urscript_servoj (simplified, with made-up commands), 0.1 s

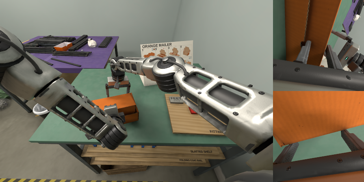R joints 83 -5 -115 27 -65 70 27, 593 -32 72, 0 12 -99, -2 99 12, 108. L joints 104 -7 -138 114 -144 80 56, 440 10 112, 82 2 -57, 57 1 82, 38. Torso joints 465. Base. Head -15 43. Camera 120 -22 524, 71 -19 -68, -26 -97 0
right: servoj([1.4527, -0.0807, -1.9988, 0.4657, -1.1304, 1.2175, 0.4637])
right: rq_move(5)
left: servoj([1.8210, -0.1258, -2.4105, 1.9982, -2.5092, 1.3898, 0.9795])
left: rq_move(166)
set_torso([0.465])
set_base([0.000, 0.000, 0.0000])
set_head([-0.2627, 0.7427])

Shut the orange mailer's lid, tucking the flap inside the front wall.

right: servoj([1.4504, -0.0837, -1.9981, 0.4587, -1.1295, 1.2202, 0.4576])
left: servoj([1.8635, 0.0128, -2.3060, 1.9532, -2.2210, 1.1040, 0.6818])
left: rq_move(131)
set_base([0.000, 0.000, 0.0005])
